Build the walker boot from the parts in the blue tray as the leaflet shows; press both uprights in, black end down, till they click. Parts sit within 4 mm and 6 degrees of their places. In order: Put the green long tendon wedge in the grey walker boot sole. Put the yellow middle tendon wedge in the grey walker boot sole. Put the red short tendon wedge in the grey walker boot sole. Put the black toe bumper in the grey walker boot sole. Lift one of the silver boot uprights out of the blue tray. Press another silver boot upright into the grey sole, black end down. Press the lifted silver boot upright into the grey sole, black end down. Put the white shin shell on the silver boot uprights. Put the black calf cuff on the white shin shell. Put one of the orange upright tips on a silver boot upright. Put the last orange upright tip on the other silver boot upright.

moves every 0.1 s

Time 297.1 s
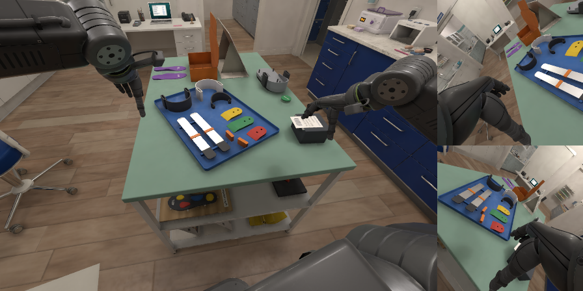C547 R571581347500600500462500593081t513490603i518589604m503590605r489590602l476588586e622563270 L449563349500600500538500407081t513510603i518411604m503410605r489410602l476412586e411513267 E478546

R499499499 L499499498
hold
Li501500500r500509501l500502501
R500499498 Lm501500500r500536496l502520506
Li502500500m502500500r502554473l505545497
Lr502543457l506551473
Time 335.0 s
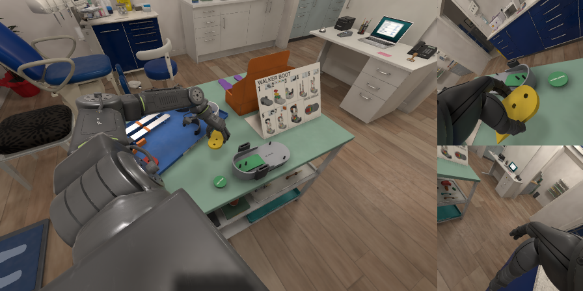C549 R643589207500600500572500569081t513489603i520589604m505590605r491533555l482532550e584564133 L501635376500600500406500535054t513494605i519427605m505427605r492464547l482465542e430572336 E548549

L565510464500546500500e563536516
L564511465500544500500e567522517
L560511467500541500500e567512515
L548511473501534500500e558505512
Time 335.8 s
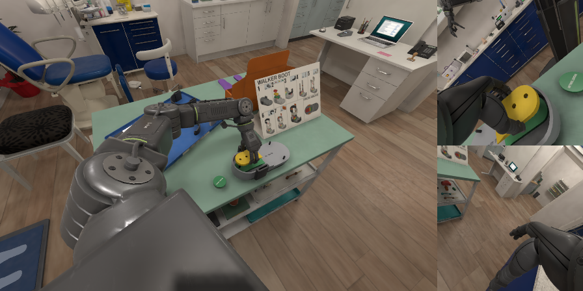C549 R642589207500600500572500569081t513489603i520589604m505590605r491533555l482532550e583564133 L530644360500600500452500588054t513494605i519427605m505427605r492464547l482465542e461582344 E548549

L500507499
L500502500501500500500
hold
hold
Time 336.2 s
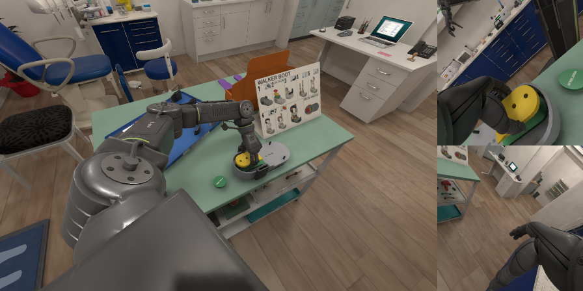C549 R643589207500600500572500569081t513489603i520589604m505590605r491533555l482532550e583564133 L530645360500600500453500588054t513494605i519427605m505427605r492464547l482465542e462581344 E548549

hold
L499503500
L499507500501499499500t501469494m500514497e502500500
L500509500e503499501
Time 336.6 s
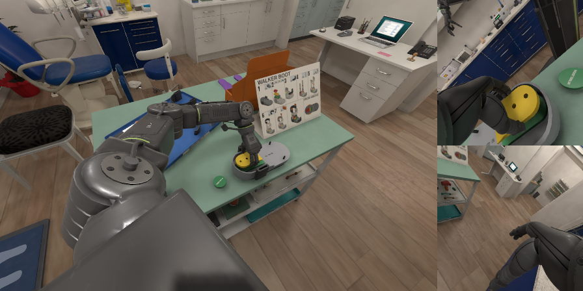C549 R643589207500600500572500569081t513489603i520589604m505590605r491533555l482532550e583564133 L530647360500600500452500588054t512494605i519427605m505427605r492464547l482465542e462582344 E548549

L500509500e504498501
L499510500e505500501
L499513500e507501500
L499517500e508502500
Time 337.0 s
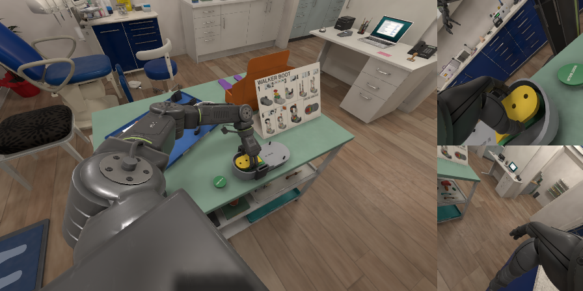C549 R643589207500600500572500569081t513489603i520589604m505590605r491533555l482532550e583564133 L531651360501600501452500588054t512494605i519427605m505427605r492464547l482465542e464581344 E548549

L499518500e509504499
L499514500
hold
hold
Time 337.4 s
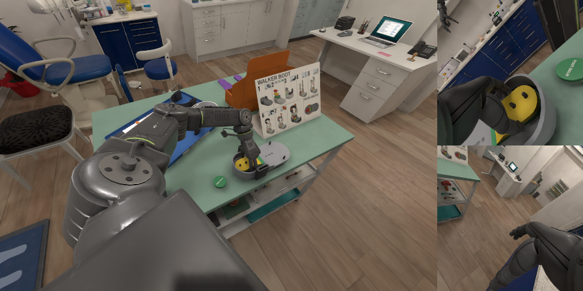C549 R643589207500600500572500569081t513489603i520589604m505590605r491533555l482532550e583564133 L531655360501600501452500588054t512494605i519428605m505427605r492464547l482465542e466582344 E548549

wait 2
Lt501484499i500508500m500507499
L499499500t500499500i500500501m500500501
Lt500501500i500499500m500499500
Lt500501500i500499500m500499500
Lt500501500i500498500m500498500
Lt500502500i500498500m500497500
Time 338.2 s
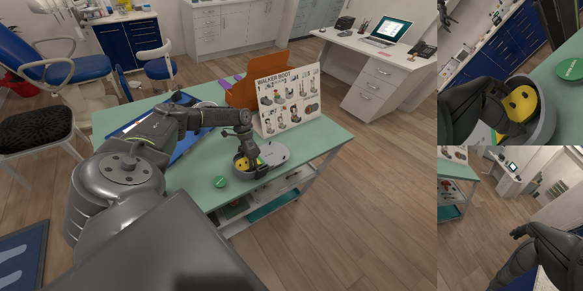C549 R643589207500600500572500569081t513489603i520589604m505590605r491533555l482532550e583564133 L531655360501600501452500588060t512497605i520424606m505424605r492464547l482465542e466582344 E548549

Lt500507500i500494500m500493500r500500502l500501503
L499497499t500505500i500496500m500496500r500501503l500501502
L499487499t501502500i500498500m500499500r500502506l501502505
L499475499l500501502
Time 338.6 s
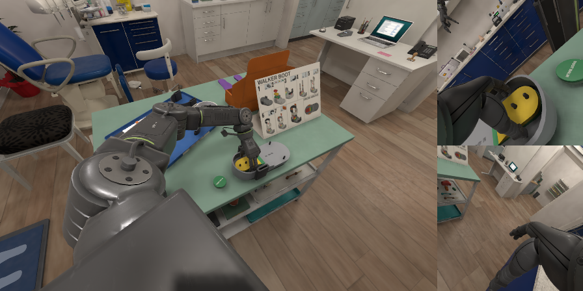C549 R643589207500600500572500569081t513489603i520589604m505590605r491533555l482532550e583564133 L531653360501600501452499588069t512502605i520420606m505420605r492466552l482467546e465582344 E548549

L498464499r500500503e489482506
L495457500500499500500t500499500r500500502l500500501e485475508
L482457501499491500500e469471506
L465461502499482500500r500500502
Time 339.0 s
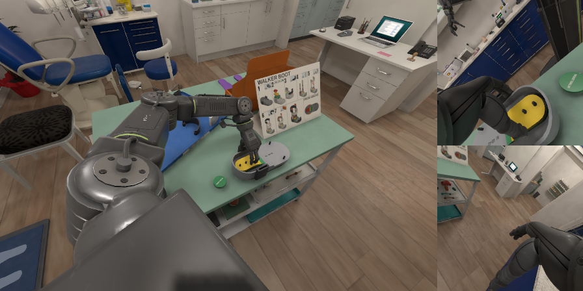C549 R642589207500600500572500569081t513489603i520589604m505590605r491533555l482532550e583564133 L528640361501600502448499585067t513501605i520421606m505421605r492466554l482467547e459575346 E548549

L445466503499471500500l500500501
L430468504499463500500l501500502
L422469505499458500500
L419470505499456500500
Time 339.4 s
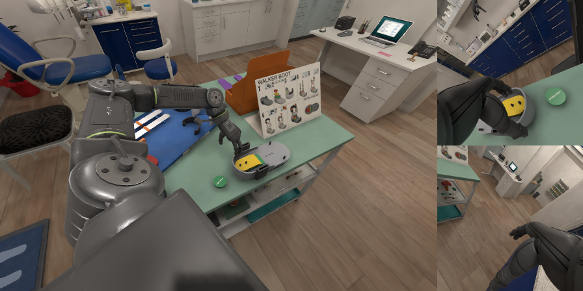C549 R643588207500600500572500569081t513489603i520589604m505590605r491533555l482532550e583564133 L507630362500600502419499559067t513501605i520421606m505421605r492466555l482467549e435563341 E548549

L418473505499455500500l500500501
L417478504499454500500
L416488504499454500500
L416497505499454500500
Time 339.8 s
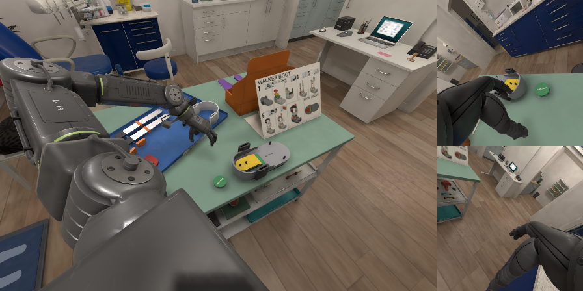C549 R643588207500600500572500569081t513489603i520589604m505590605r491533555l482532550e584564133 L481624364500600501401500512067t513501605i520421606m505421605r492466555l482467550e413546326 E548549

L417510505499455500500
L417520505500456500500
L419530505500457500500e476499463
L420536505500457500500e477513465
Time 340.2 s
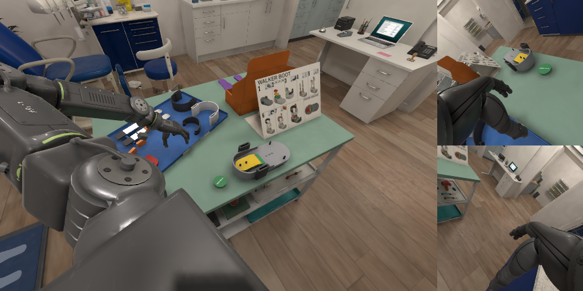C549 R643588207500600500572500569081t513489603i520589604m505590605r491533555l482532550e584564133 L455630366500600500407500463067t513501605i520421606m505421605r492466555l482467550e404538313 E548549

L422540505500458500500e478524466
L424542504500459500500e482526470
L429541503500461501500e486528475
L436540503500464501500
